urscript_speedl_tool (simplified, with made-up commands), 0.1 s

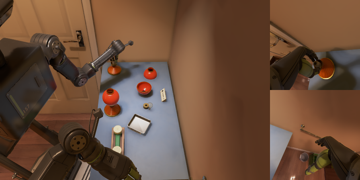R -44 666 241, 0 100 0, 96 0 -28, 96, tips 15 -12 123, 21 106 124, 4 106 125, -13 107 122, -28 104 102. L -140 958 1112, -1 100 2, 56 2 -83, 28, tips 16 -26 124, 24 -68 125, 6 -68 125, -9 -40 65, -21 -39 59. Base. Camera 1054, 1 75 66, 100 -1 0

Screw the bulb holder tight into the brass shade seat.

right: speedl(in_tool([0.000, 0.000, 0.000, 0.00, 0.00, 0.00]), a=5)
right: rq_move(0)
right: set_thumb([0.000, 0.000, 0.000])
right: set_index([0.000, 0.000, 0.000])
right: set_middle([0.000, 0.000, 0.000])
right: set_ring([0.000, 0.000, 0.000])
right: set_little([0.000, 0.000, 0.000])
left: speedl(in_tool([0.000, 0.000, 0.000, 0.00, 0.00, 0.00]), a=5)
left: rq_move(182)
left: set_thumb([0.000, 0.000, 0.000])
left: set_index([0.000, 0.010, 0.000])
left: set_middle([0.000, 0.013, 0.002])
left: set_ring([0.000, 0.000, 0.000])
left: set_little([0.000, 0.000, 0.000])
set_base([0.000, 0.000, 0.00])
